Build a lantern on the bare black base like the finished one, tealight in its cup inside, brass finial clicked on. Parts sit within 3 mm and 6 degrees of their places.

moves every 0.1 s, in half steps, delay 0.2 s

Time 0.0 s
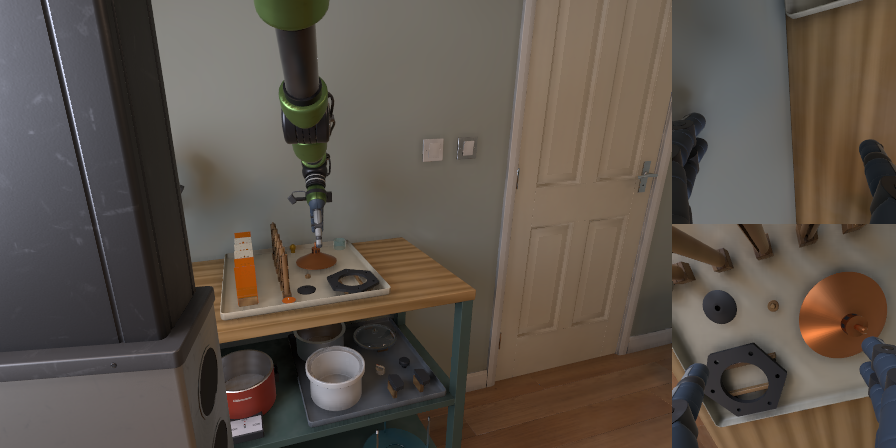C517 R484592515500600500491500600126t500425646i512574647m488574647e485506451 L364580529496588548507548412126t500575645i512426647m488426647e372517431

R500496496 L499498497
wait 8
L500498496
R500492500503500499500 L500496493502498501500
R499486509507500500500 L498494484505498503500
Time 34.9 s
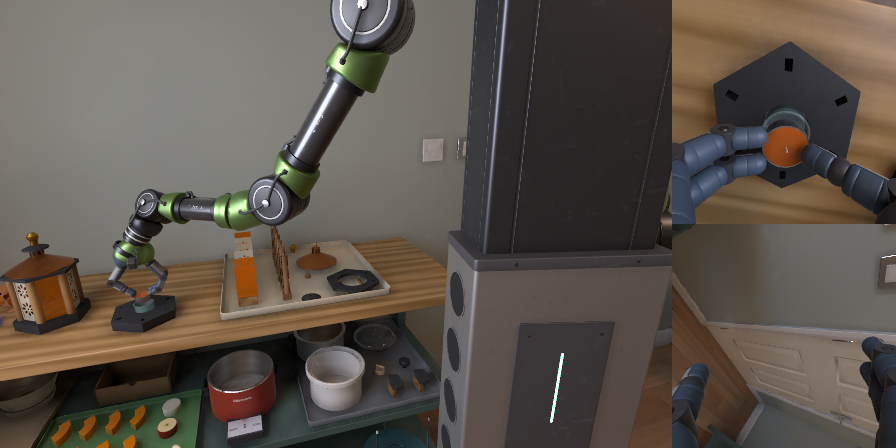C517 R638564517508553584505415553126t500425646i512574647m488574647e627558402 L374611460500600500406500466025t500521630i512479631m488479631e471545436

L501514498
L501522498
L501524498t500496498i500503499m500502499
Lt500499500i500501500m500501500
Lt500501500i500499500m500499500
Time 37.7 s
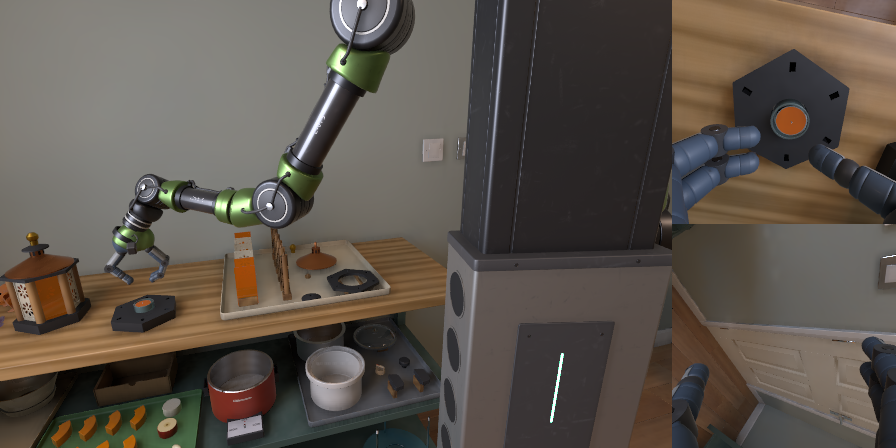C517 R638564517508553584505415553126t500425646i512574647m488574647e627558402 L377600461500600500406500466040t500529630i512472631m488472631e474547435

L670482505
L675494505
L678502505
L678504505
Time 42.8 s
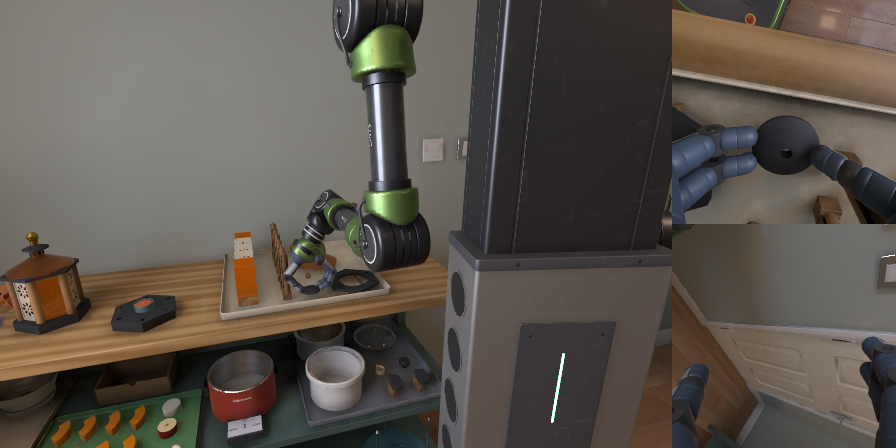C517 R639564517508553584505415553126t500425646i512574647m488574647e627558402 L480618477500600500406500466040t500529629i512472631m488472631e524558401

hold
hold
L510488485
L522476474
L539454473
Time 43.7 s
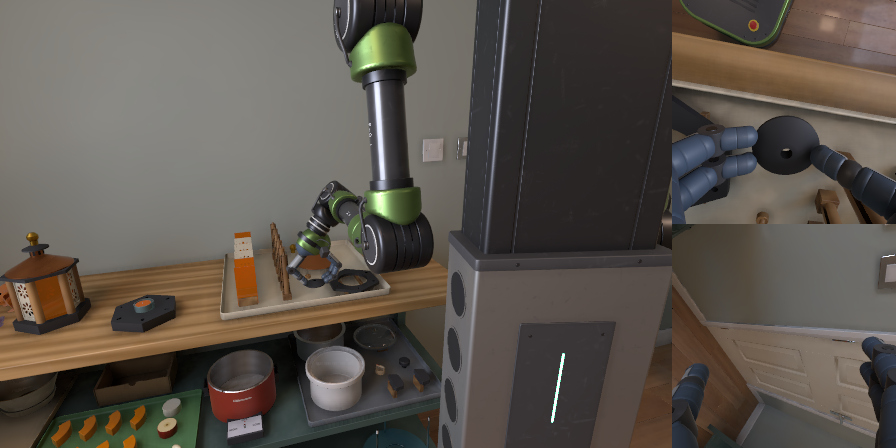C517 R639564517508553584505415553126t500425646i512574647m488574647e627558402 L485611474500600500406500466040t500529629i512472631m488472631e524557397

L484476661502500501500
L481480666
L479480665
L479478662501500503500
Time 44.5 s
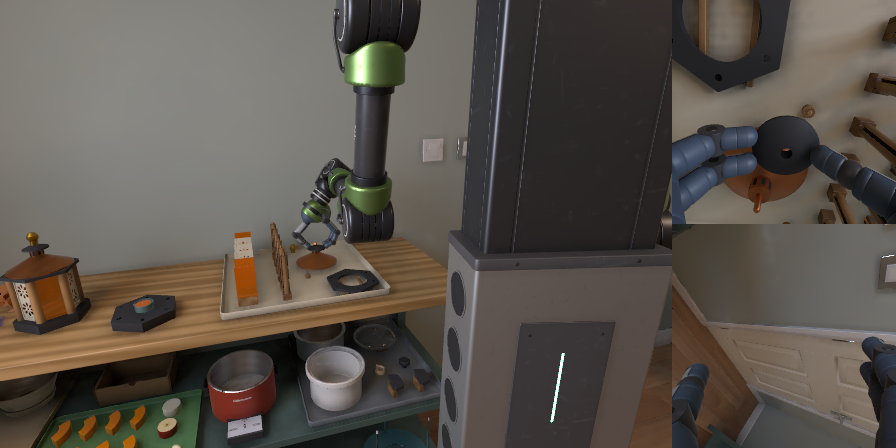C517 R638564517508553584505415553126t500425646i512574647m488574647e627558402 L483602518498600500406498466040t500529629i512472631m488472631e515557439

L492518564
R500498496 L497518531
hold
hold
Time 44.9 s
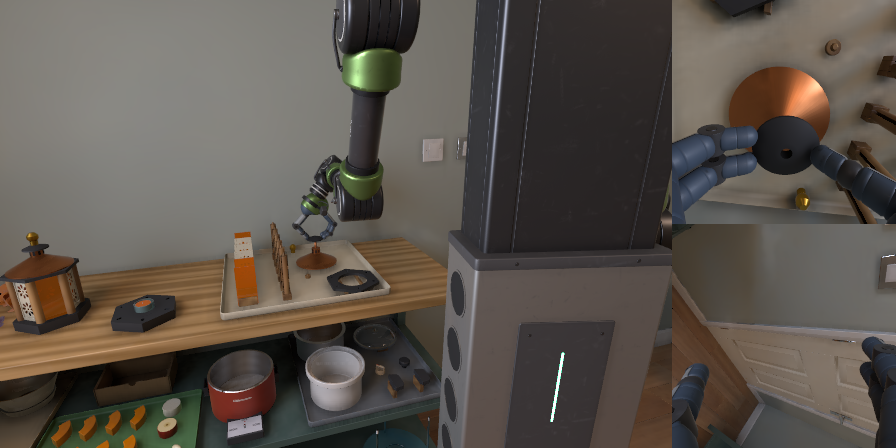C517 R638565517508553584505416553126t500425646i512574647m488574647e627558402 L480602537497600501406497466040t500529629i512472631m488472631e512551457

hold
hold
hold
L501506498
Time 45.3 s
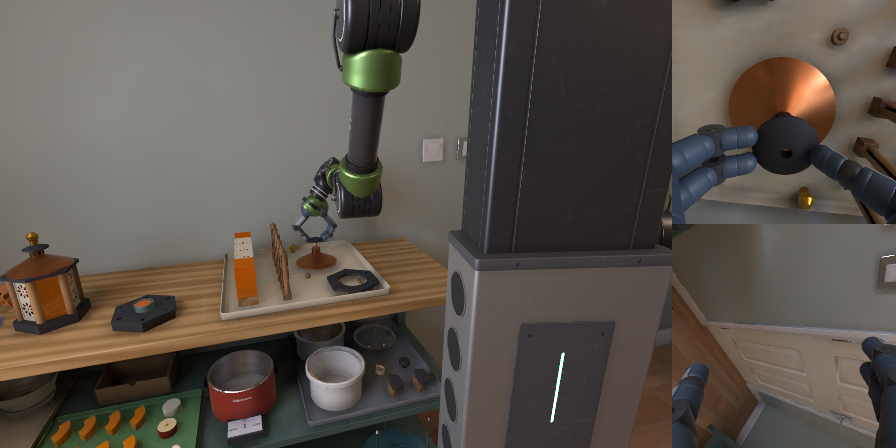C517 R639564517508553584505415553126t500425646i512574647m488574647e627558402 L480604539497600501406497466040t500529629i512472631m488472631e512550458

L501512498
L504520498
L502524497t500496499i500503500m500502500
L501526498t500499500i500501500m500501500
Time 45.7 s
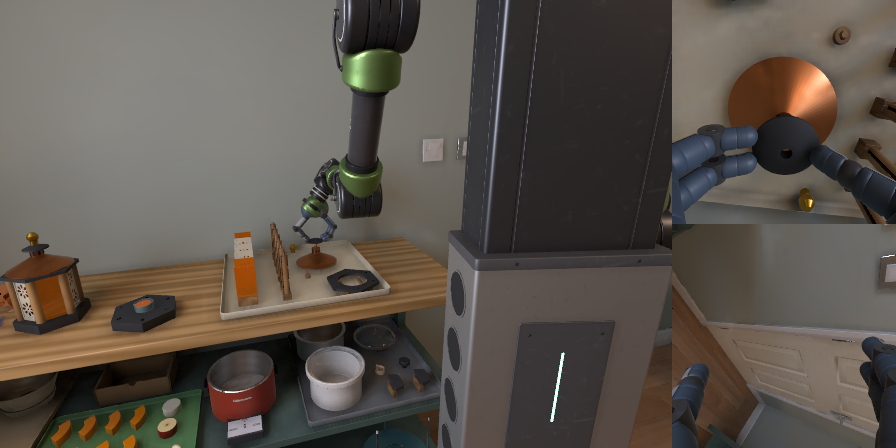C517 R638564517508553584505415553126t500425646i512574647m488574647e627558402 L480605539497600501406497466040t500529629i512472631m488472631e512550458

L501526498t500501500i500499500m500499500
L501520498t500503500i500498500m500498500
Lt500504500i500496500m500496500
Lt500508507i500492507m500492507
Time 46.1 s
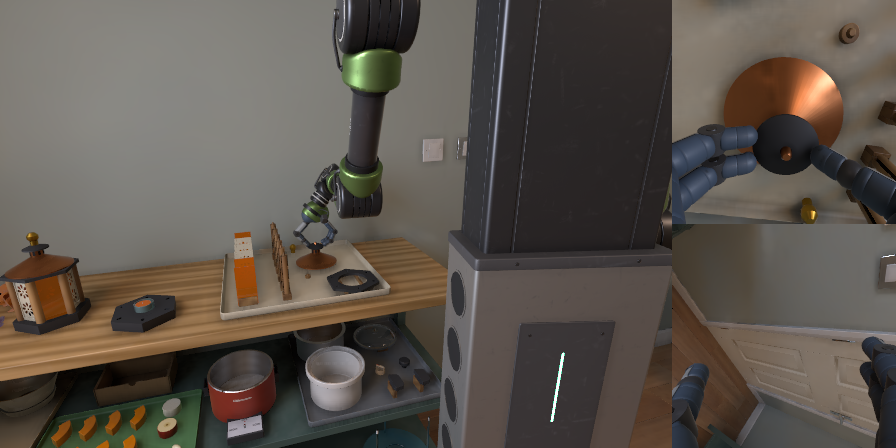C517 R638564517508553584505415553126t500425646i512574647m488574647e627558402 L481610539497600501406497466040t500529629i512472631m488472631e512550458

hold
Lt500505506
Lt500502502i500499501m500499501
L499490497
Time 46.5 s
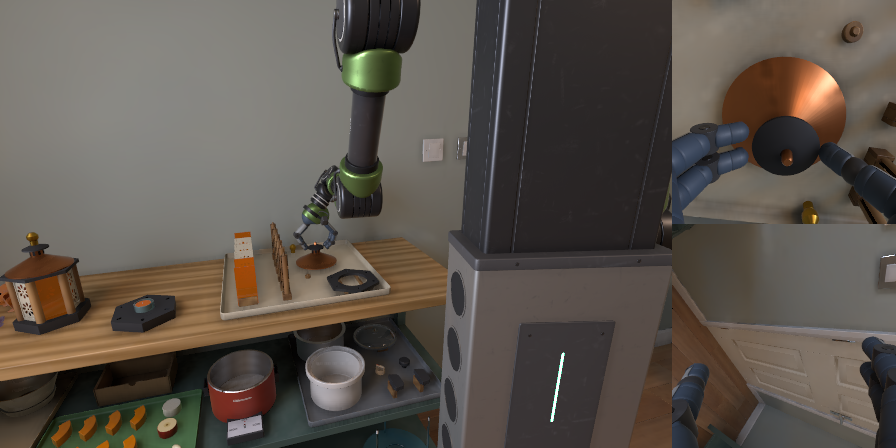C517 R639564517508553584505415553126t500425646i512574647m488574647e627558402 L481611539497600501406497466056t500537635i512464637m488464637e512550458

L501472498
L501456498
L501448498
L501454498
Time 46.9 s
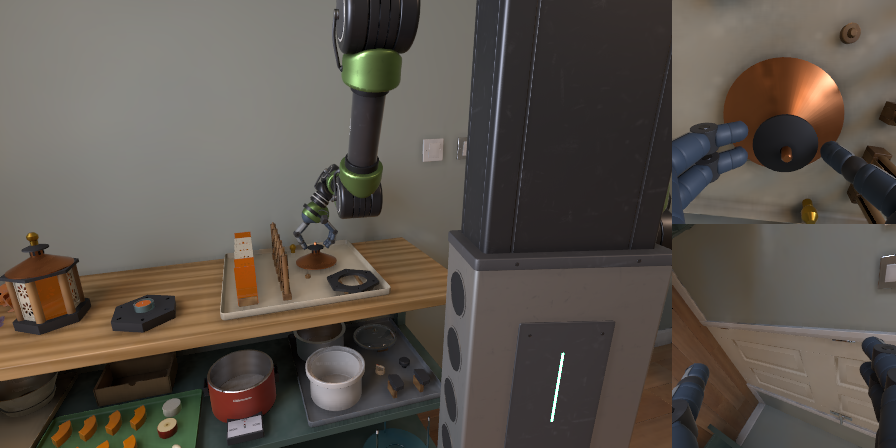C517 R638564517508553584505415553126t500425646i512574647m488574647e627558402 L481609539497600501406497466058t500538636i512463637m488463637e512550458

L501470498
L501484498
hold
hold
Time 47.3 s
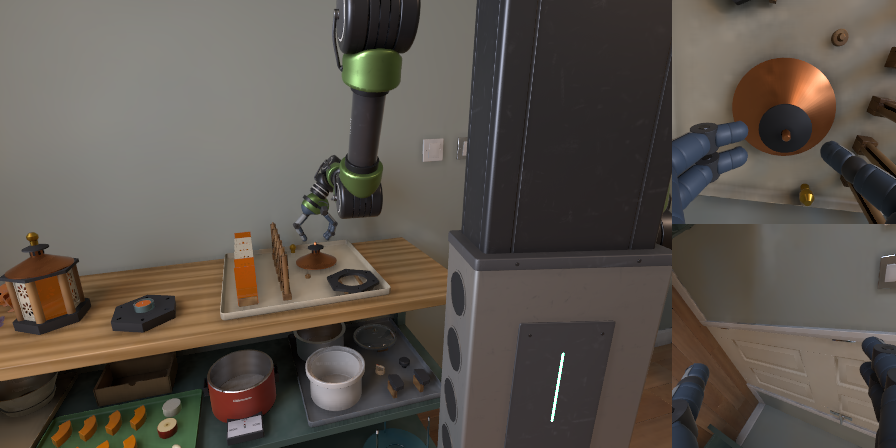C517 R639564517508553584505415553126t500425646i512574647m488574647e627558402 L481602539497600501406498466058t500538636i512463637m488463637e512550458

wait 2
Lt500505503i500495503m500495503
Lt500517509i500483509m500483509
Lt500526509i500471509m500471509
Lt500527506i500474506m500474506
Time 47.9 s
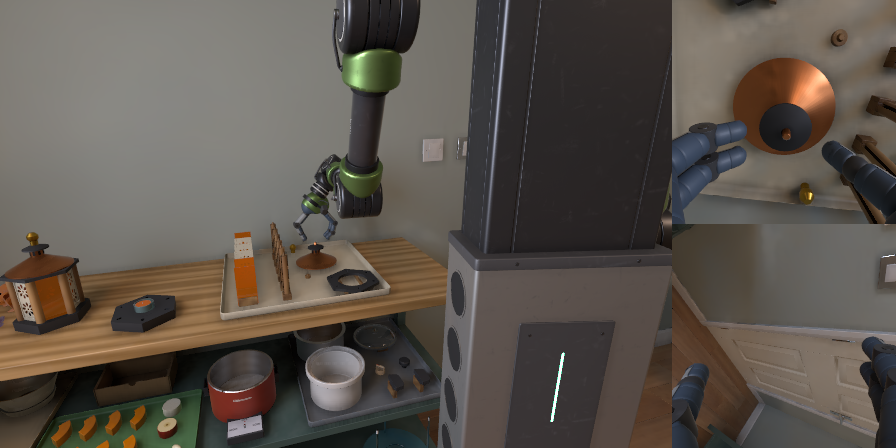C517 R639564517508553584505415553126t500425646i512574647m488574647e627558402 L481602539497600501406497466064t500542638i512460639m488460639e512550458

Lt500520501
Lt500511499i500490499m500490499
hold
hold
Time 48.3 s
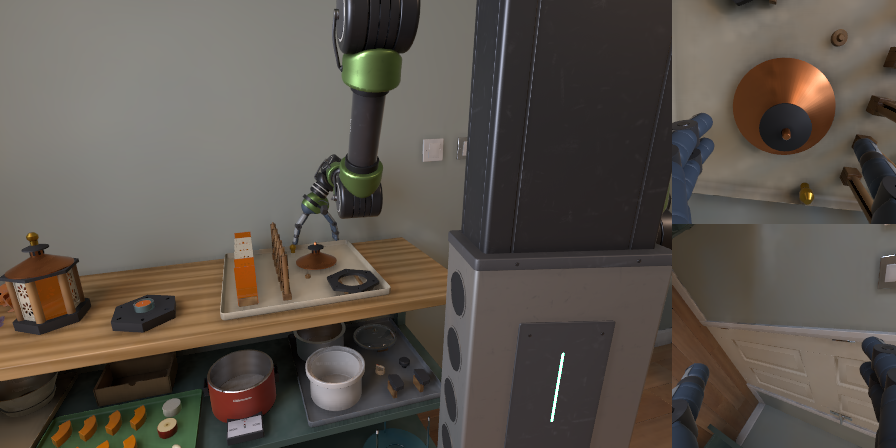C517 R638564517508553584505415553126t500425646i512574647m488574647e627558402 L481602539497600501406497466125t500573646i512430647m488430647e512550458

L498482499i500499500m500499500
L497464498
L494446498500504500500
L491440496500508500500
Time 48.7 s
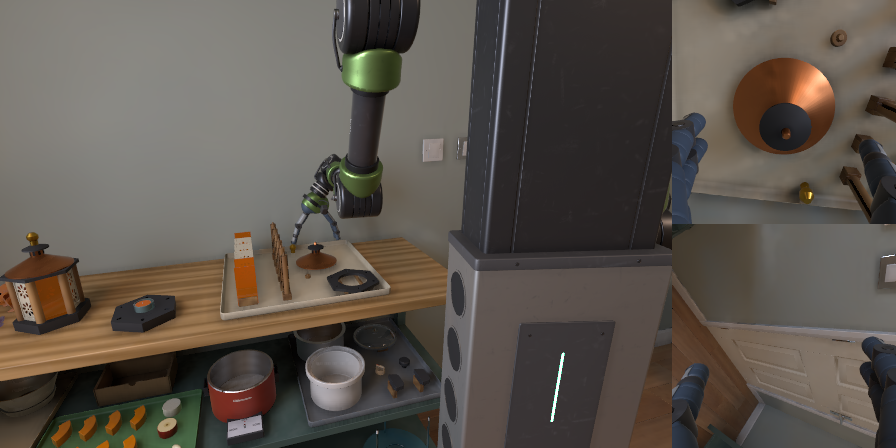C517 R638564517508553584505415553126t500425646i512574647m488574647e627558402 L481601539497600501406497466126t500575645i512426646m488426646e512550458

L485440497500514500500
L478442498500520500500t500496500i500504500m500504500
L469448497498528499500t500488500i500512500m500512500
L461452498497534501500t500488500i500512500m500512500
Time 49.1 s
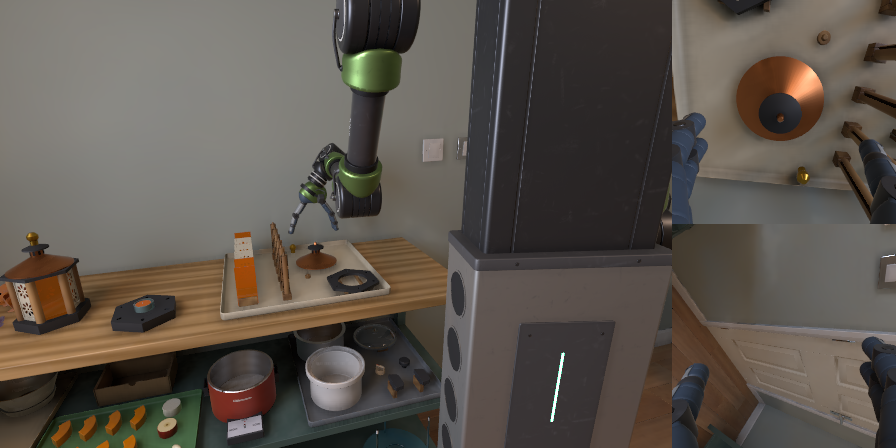C517 R639564517508553584505415553126t500425646i512574647m488574647e627558402 L479592539497600501404497471126t500575645i512426647m488426647e512550459

L452462497498542499500t500489500i500511500m500511500
L446470499498546499500t500489500i500511500m500511500
L443480496498550499500t500489500i500511500m500511500
L440488497500552500500t500489500i500511500m500511500
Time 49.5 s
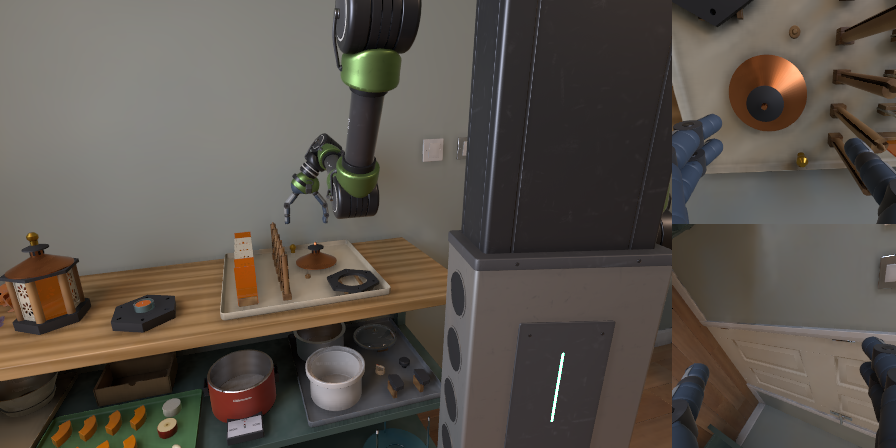C517 R639564517508553584505415553126t500425646i512574647m488574647e627558402 L473585539498600501401498490103t500561646i512441647m488441647e510550458

L438496496500554500500t500489500i500511500m500511500
L437500498500554500500t500489500i500511500m500511500
L437504498500554500500t500489500i500511500m500511500
L439506499500552500500t500489500i500512500m500512500
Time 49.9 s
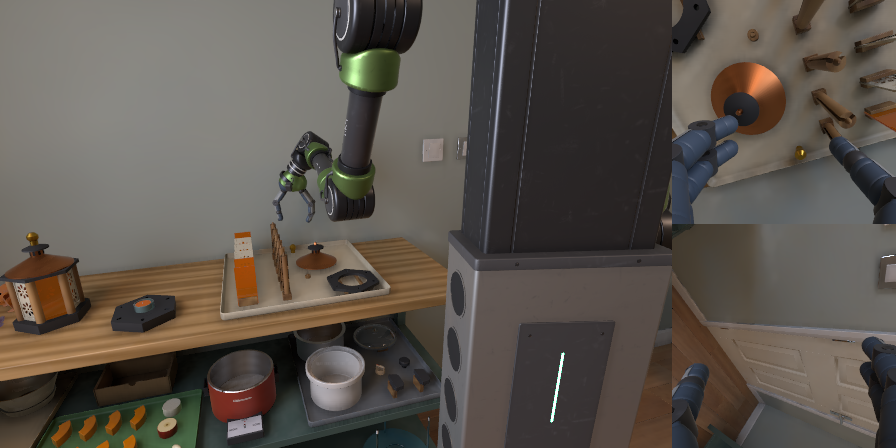C517 R638564517508553584505415553126t500425646i512574647m488574647e627558402 L463583539499600500402499519075t500547646i512454647m488454647e507551456

L440510497500552500500t500488500i500512500m500512500
L440510497498552499500t500488500i500512500m500512500
L446508496501548498500t500497499i500502499m500502499
L454504497501540498500t500494498i500505499m500505499
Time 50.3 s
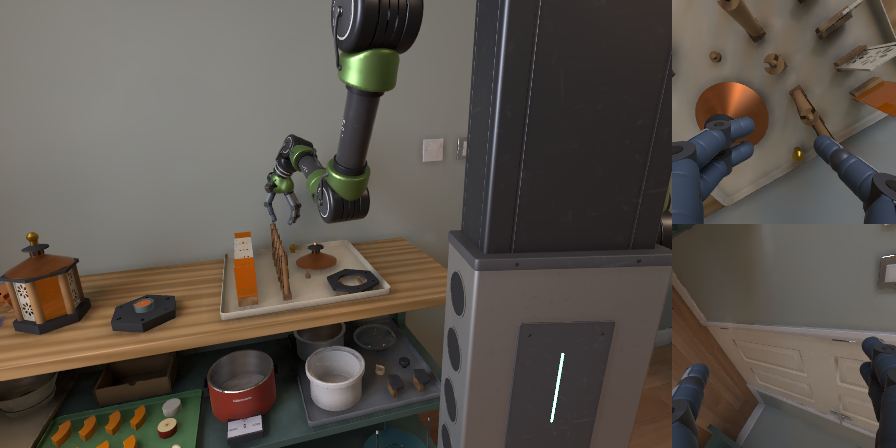C517 R638564517508553584505415553126t500425646i512574647m488574647e627558402 L453585539499600500411500546047t500533646i512468647m488468647e503551454

L471502498500526500500t500498500i500501500m500501500
L485500497500514500500t500495500i500504500m500504500
Lt500495499i500504499m500504499
Lt500499500i500501500m500501500
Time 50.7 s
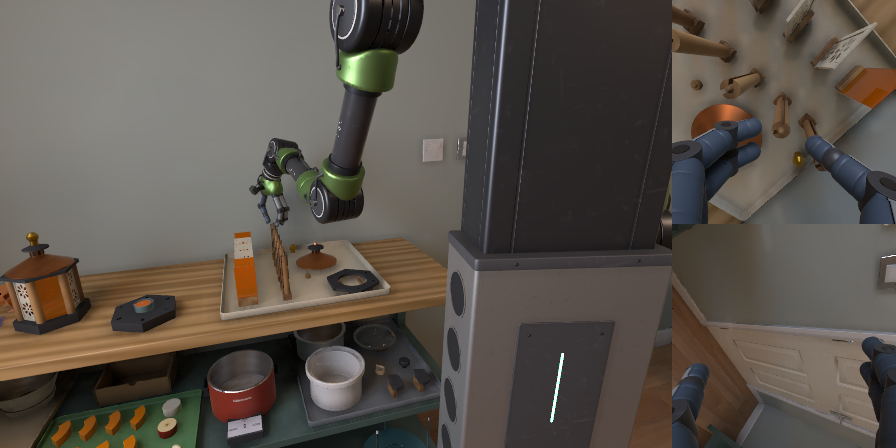C517 R638564517508553584505415553126t500425646i512574647m488574647e627558402 L446586539500600500423501564037t500527645i512473646m488473646e500550453

Lt500497500i500503500m500503500
Lt500501501i500501501m500501501
Lt500498500i500502500m500502500
Lt500502500i500499500m500500501
L504498498i500499500m500499500
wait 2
